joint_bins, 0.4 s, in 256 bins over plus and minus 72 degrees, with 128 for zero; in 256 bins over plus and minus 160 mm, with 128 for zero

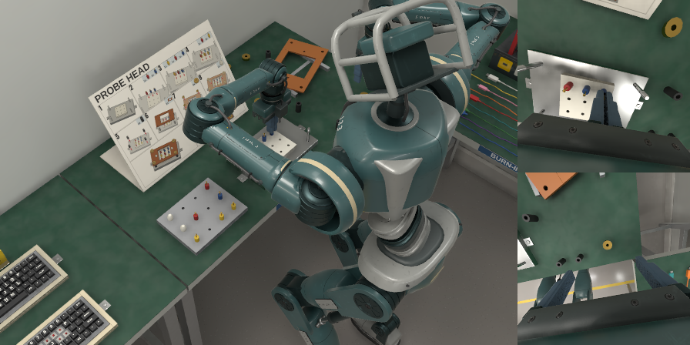R joints 61 88 -50 133 -83 98 -134, 302 -340 140, 1 1 -100, 0 -100 -1, 110. L joints 99 9 -107 95 -82 74 -96, 405 -29 60, 0 0 -100, 0 -100 0, 3. Torso joints 328. Base. Camera -385 871 1357, 43 -45 -78, -74 -68 -1

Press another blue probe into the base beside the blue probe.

128 128 128 128 128 128 128 255 128 127 128 128 128 128 128 33 128 128 128 128
